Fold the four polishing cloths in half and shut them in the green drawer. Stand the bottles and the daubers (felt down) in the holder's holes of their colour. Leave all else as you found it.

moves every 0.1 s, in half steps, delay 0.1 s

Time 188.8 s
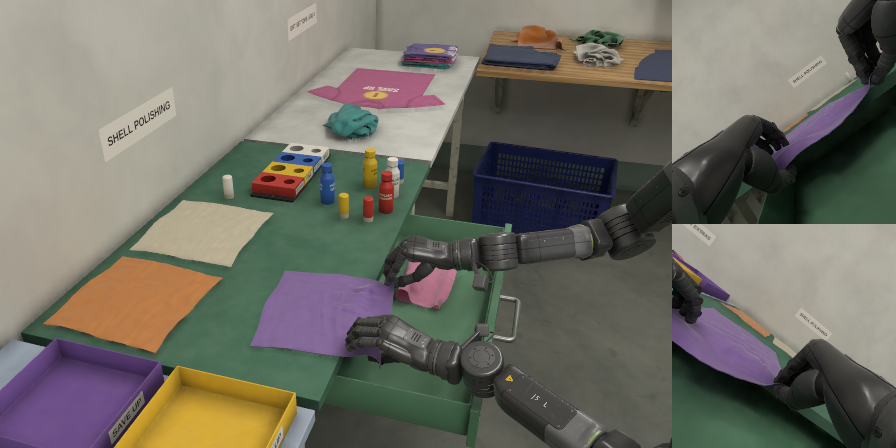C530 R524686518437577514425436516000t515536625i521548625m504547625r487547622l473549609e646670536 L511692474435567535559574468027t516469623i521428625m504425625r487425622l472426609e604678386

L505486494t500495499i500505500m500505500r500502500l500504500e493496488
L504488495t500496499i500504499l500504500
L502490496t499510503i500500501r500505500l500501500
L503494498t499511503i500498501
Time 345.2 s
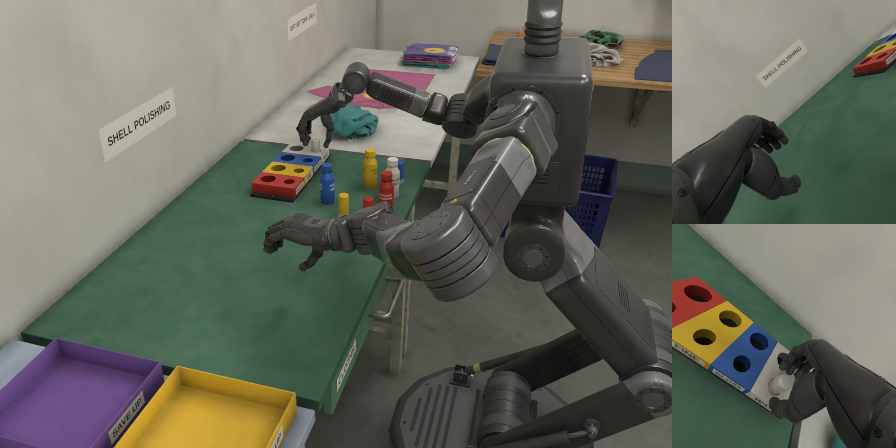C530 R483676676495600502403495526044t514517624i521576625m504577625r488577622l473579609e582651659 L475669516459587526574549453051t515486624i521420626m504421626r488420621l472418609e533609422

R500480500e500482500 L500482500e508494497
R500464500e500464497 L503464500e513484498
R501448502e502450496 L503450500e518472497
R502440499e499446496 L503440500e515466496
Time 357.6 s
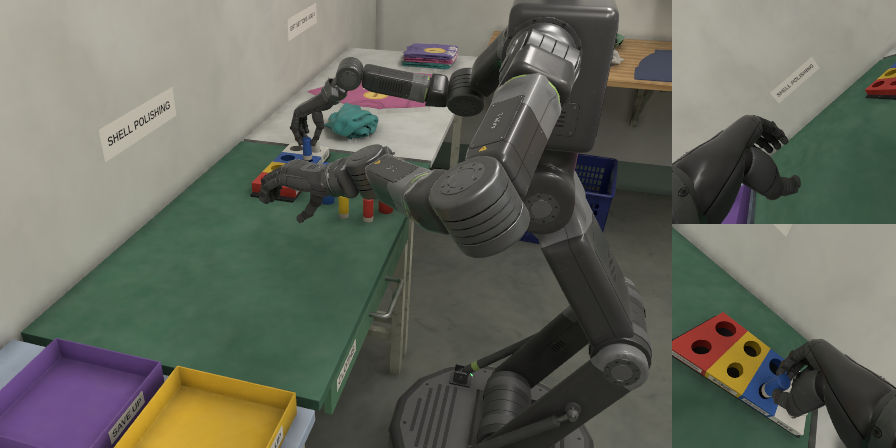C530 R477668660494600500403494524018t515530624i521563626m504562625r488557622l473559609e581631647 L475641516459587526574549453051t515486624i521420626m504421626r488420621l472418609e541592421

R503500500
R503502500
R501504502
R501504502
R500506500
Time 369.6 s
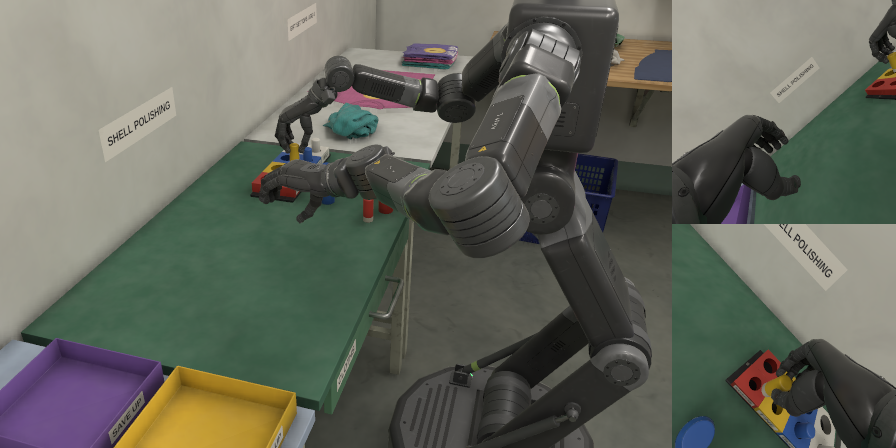C530 R470661633494600500400494508018t515529624i522562625m503563626r488555622l473558609e574632640 L475641516459587526574549453051t515486624i521420626m504421626r488420621l472418609e541592421

R506524545500514500500
R505526536500508500500
R504524525500506500500
R503518518
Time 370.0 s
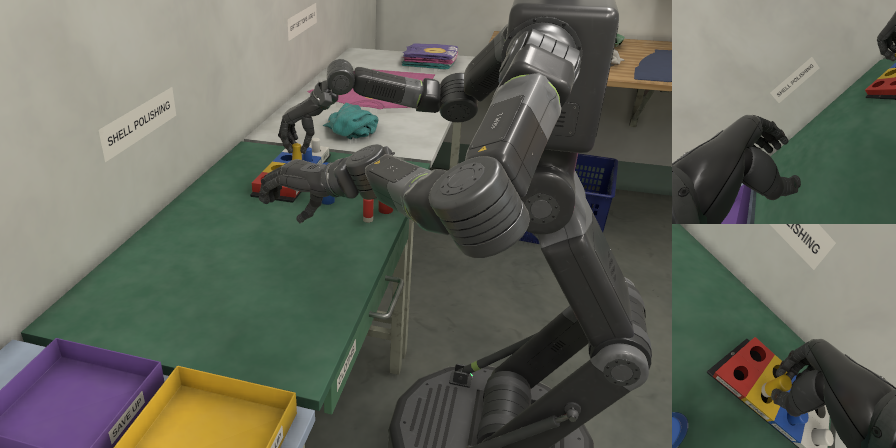C530 R471666642494600500401494516018t515529624i522562625m503563626r488555622l473558609e575632641 L475641516459587526574549453051t515486624i521420626m504421626r488420621l472418609e541592421

R504508509i499496499m501496498
R504502505
hold
hold
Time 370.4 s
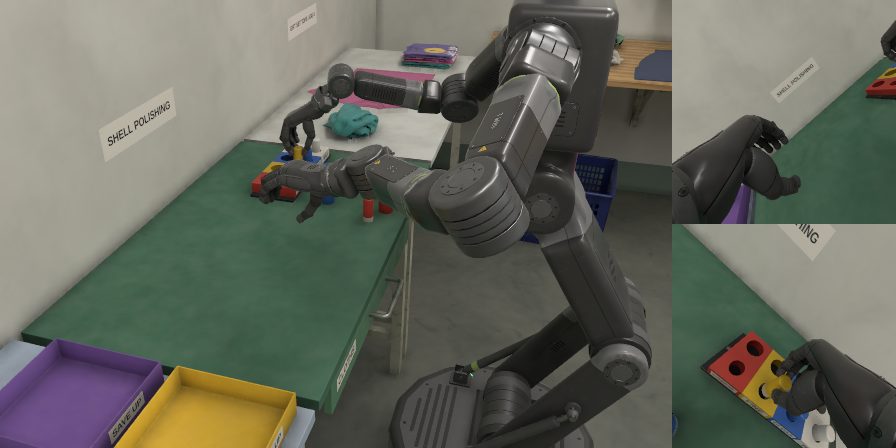C530 R472668643494600500402494517018t516529624i521562626m504563626r488555622l473558609e576633641 L475641516459587526574549453051t515486624i521420626m504421626r488420621l472418609e541591421

Rt500509498i500495499
hold
hold
hold
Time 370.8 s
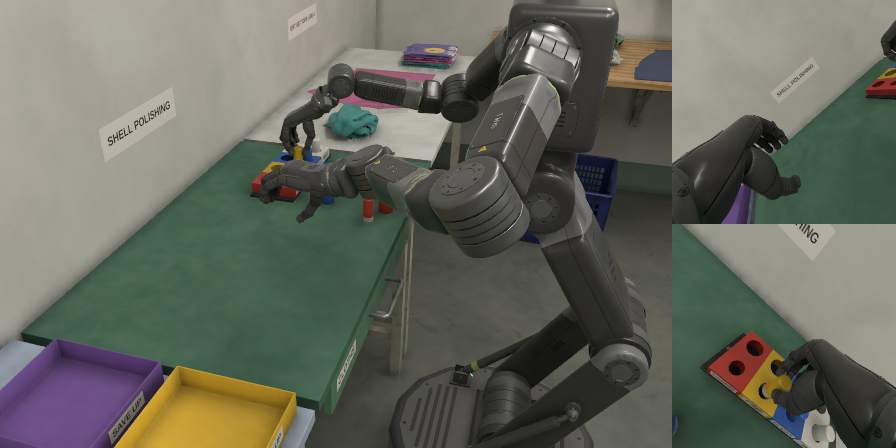C530 R472668643494600500402494517018t516529624i521562626m504563626r488555622l473558609e576633641 L475641516459587526574549453051t515486624i521420626m504421626r488420621l472418609e541592421

hold
R502500499
Rt500507498
R502502499i499496499
R503504500
R503506500
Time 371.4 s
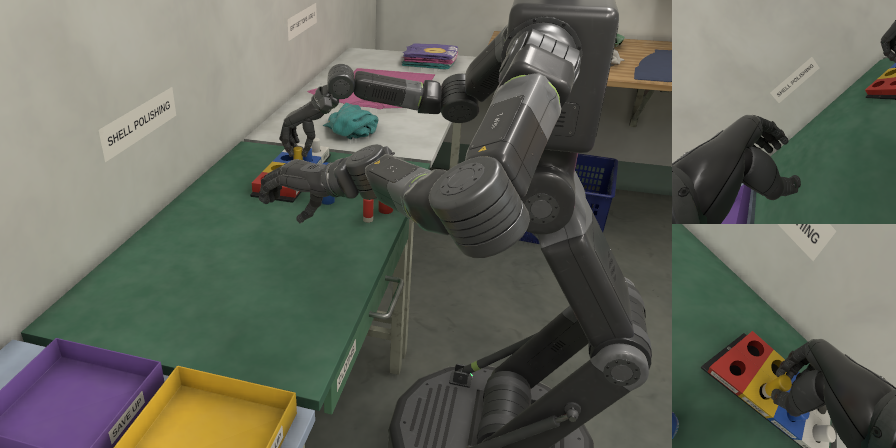C530 R472669643494600500402494517018t515529624i521562626m504563625r488555622l473558609e576633640 L475641516459587526574549453051t515486624i521420626m504421626r488420621l472418609e541592421

R503506500
R503506500t500509498i500495499
R501508502
R501510502
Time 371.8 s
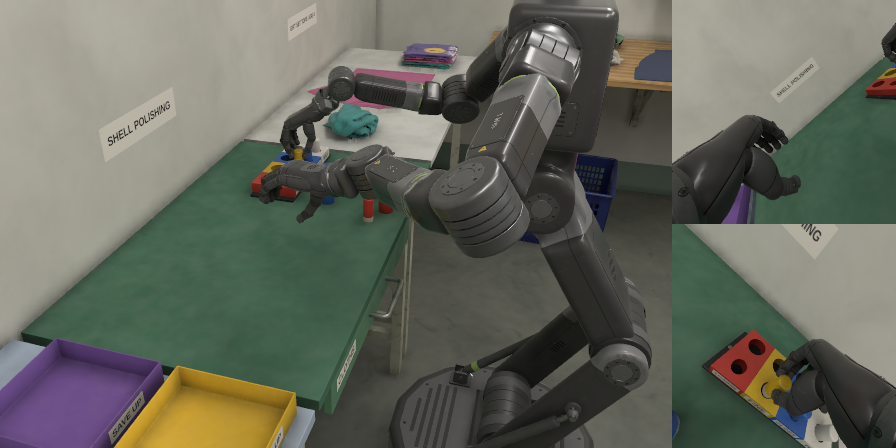C530 R472670643494600500402494517018t515529624i521562626m504563625r488555622l473558609e576633640 L475641516459587526574549453051t515486624i521420626m504421626r488420621l472418609e541592421

R501512502i500495498
R503514500t500507498i500496498
R500516500m500497499
R500514500t500508498
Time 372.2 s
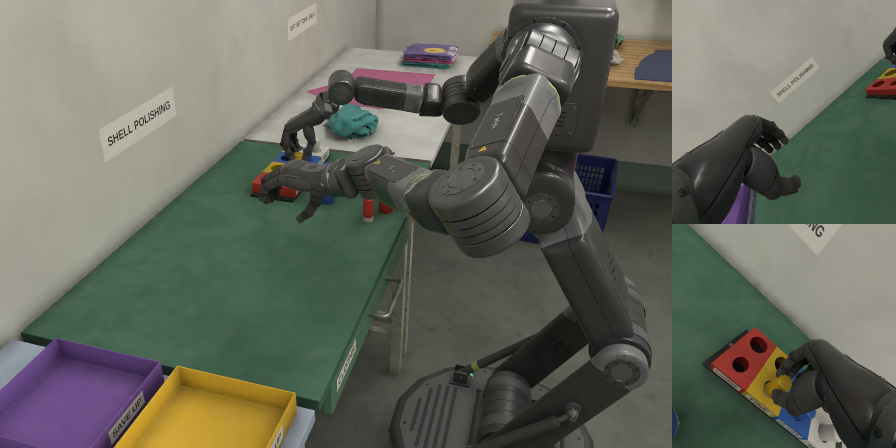C530 R472673643494600500402494517018t515529624i521562625m504563625r488555622l473558609e576634639 L475641516459587526574549453051t515486624i521420626m504421626r488420621l472418609e541592421

R501512502t500510498i499495499m500496499
R503508500
R503506500t500510497
Ri500494498
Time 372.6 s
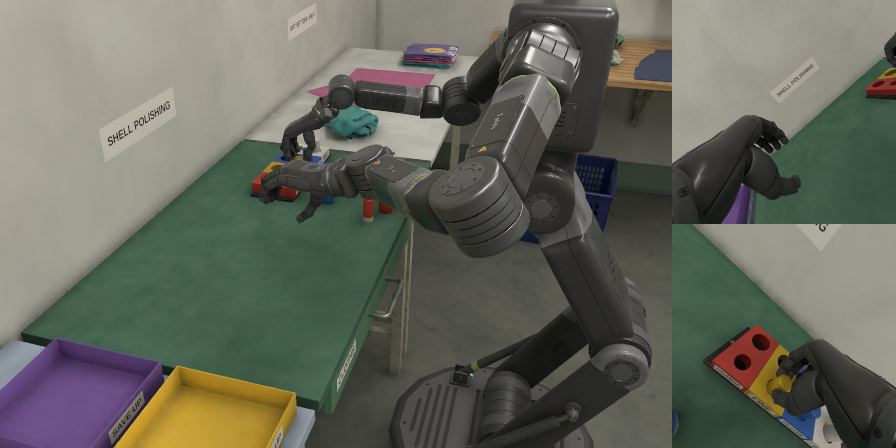C530 R472676643494600500402494517018t515530624i521562626m504563626r488555622l473558609e577634639 L475641516459587526574549453051t515486624i521420626m504421626r488420621l472418609e541592421

Rt500508498i500495498
Rt500507498
Rt500509498
Rt500510498i499495499
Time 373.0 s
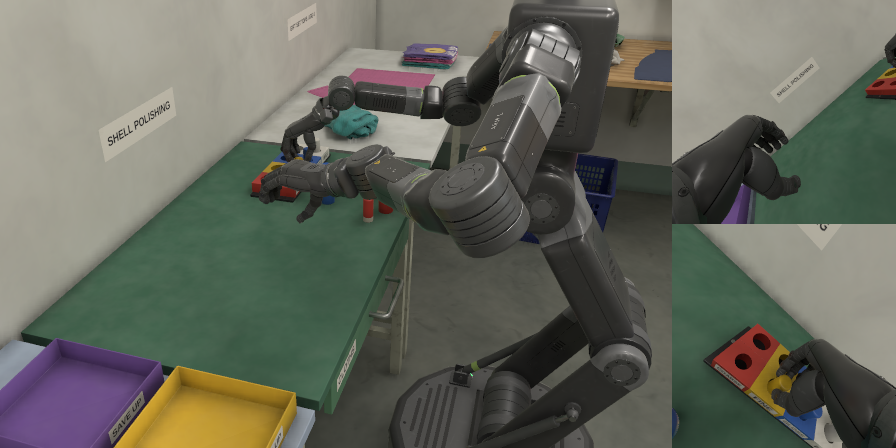C530 R472676643494600500402494517018t515529624i521562625m504563626r488555622l473558609e577634639 L475641516459587526574549453051t515486624i521420626m504421626r488420621l472418609e541592421

hold
Rt500510497
Rt500505499i500497499m500498499
Rt500499500i501500500m500499500
Ri500501500m500501500r500501500l500501500
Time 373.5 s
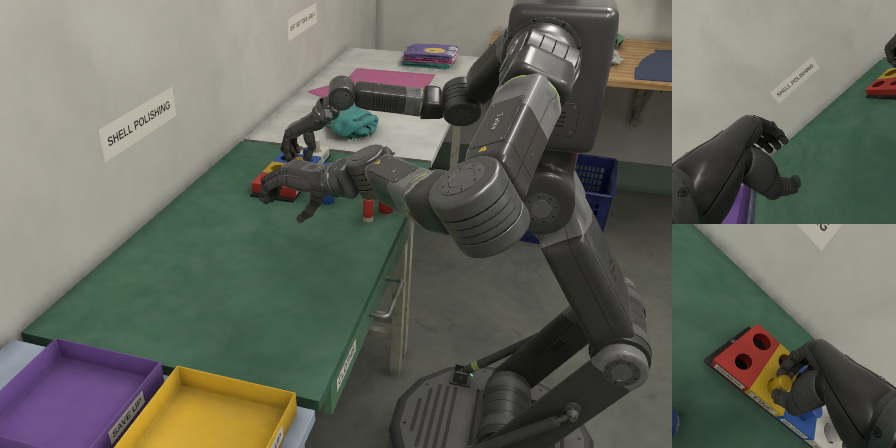C530 R472676643494600500402494517018t515529624i521562626m504563626r488555622l473558609e577634639 L475641516459587526574549453051t515486624i521420626m504421626r488420621l472418609e541592421

Rt500498500i500502500m500502500r500502500l500502500
Rt500498500i500502500m500503500r500503500l500503500
Rt500497500i500503500m500503500r500504500l500504500
Rt500493500i500508500m500509500r500509500l499512500
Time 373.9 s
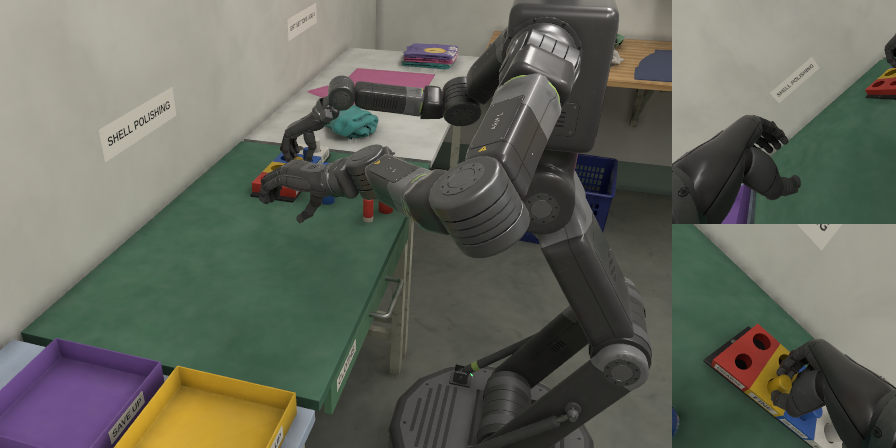C530 R472676643494600500402494517024t515526625i521565626m504566626r488558622l473561609e577634639 L475641516459587526574549453051t515486624i521420626m504421626r488420621l472418609e541592421

Rt500492500i500510500m500510500r500513500l499515501
hold
Rr500510500l501508500
hold
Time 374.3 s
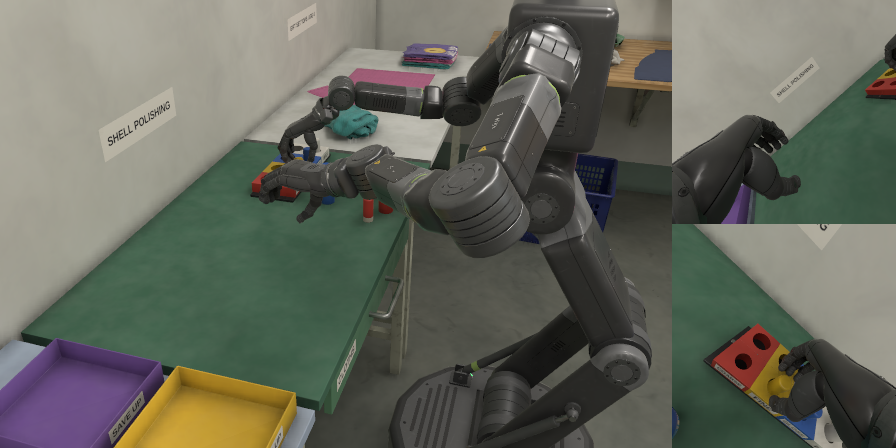C530 R472676643494600500402494517041t515519624i521575626m504576626r488572622l472576610e577634639 L475641516459587526574549453051t515486624i521420626m504421626r488420621l472418609e541592421

Rm500500499
hold
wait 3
R500486500
R500470500
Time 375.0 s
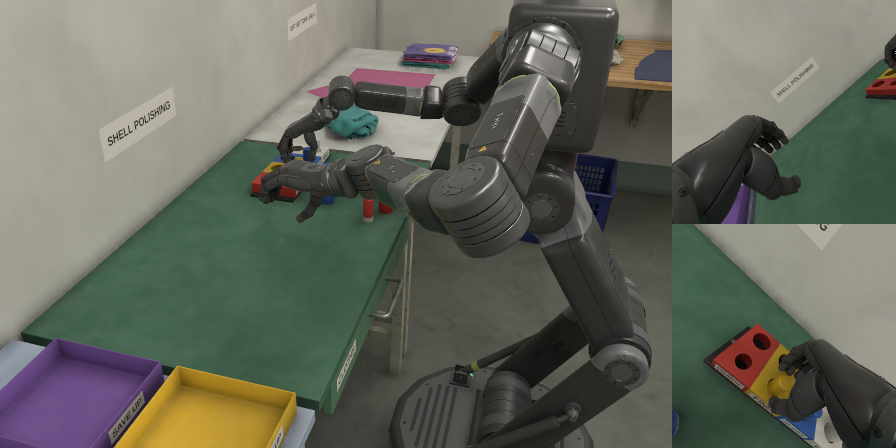C530 R472676643494600500402494517042t515518624i521575626m504576625r488575622l473578609e577634639 L475641516459587526574549453051t515486624i521420626m504421626r488420621l472418609e541592421

R500452500
R505442496
R510438483
R516440468501498502500
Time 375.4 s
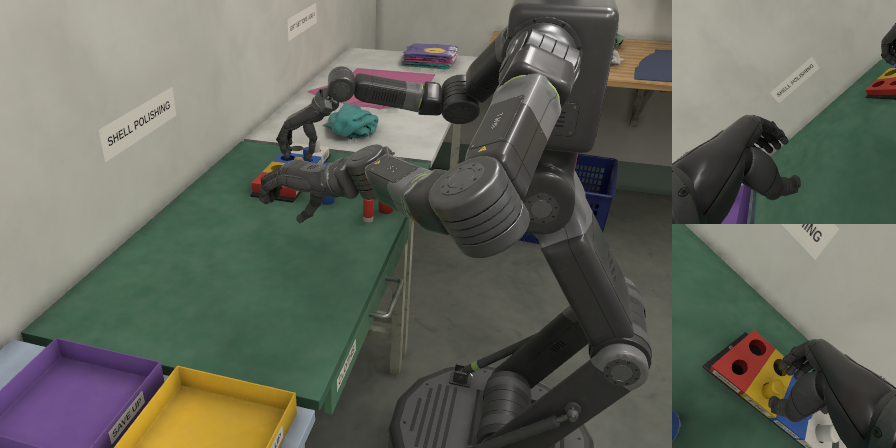C530 R472667642494600500402494517042t515518624i521575626m504576625r488575622l473578609e576633641 L475641516459587526574549453051t515486624i521420626m504421626r488420621l472418609e541592421

R521448454501496502500
R525452446501494502500
R529462441
R533474438
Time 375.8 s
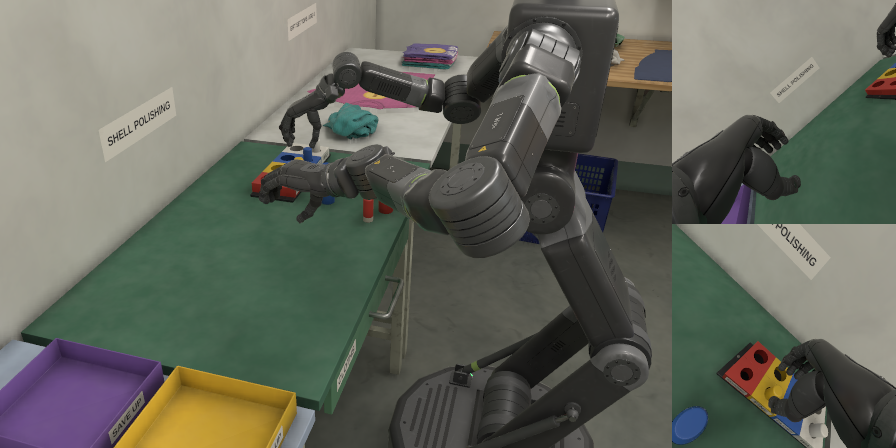C530 R476657633493600501401493515042t515518624i521575626m504576625r488575622l473578609e578634640 L475641516459587526574549453051t515486624i521420626m504421626r488420621l472418609e541592421

R539486436
R541492434
R541494434
R541496434
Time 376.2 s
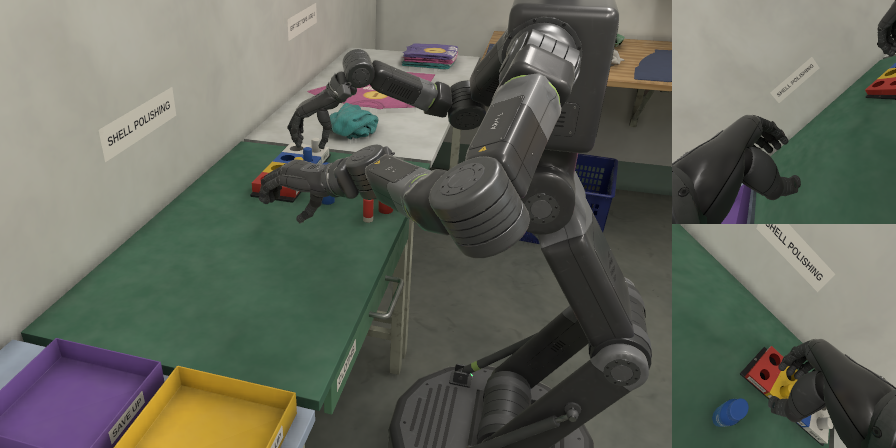C530 R483654620493600501401493515042t515518624i521575626m504576625r488575622l473578609e581638636 L475641516459587526574549453051t515486624i521420626m504421626r488420621l472418609e541592421

R541496434
R541496434
R541496434
R543498438
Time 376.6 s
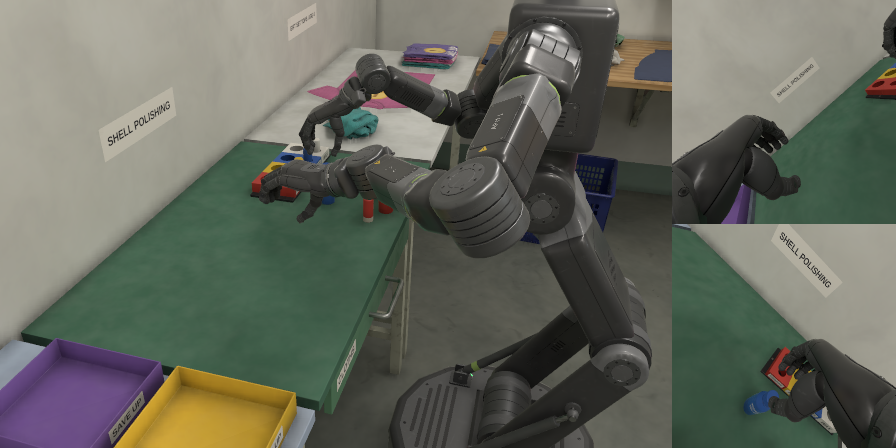C530 R491653607493600501401493515042t515518624i521575626m504576625r488575622l473578609e584642631 L475641516459587526574549453051t515486624i521420626m504421626r488420621l472418609e541592421

R548504444
R554514452
R558522461500502500500e543518488
R561528465499504498500e550516490
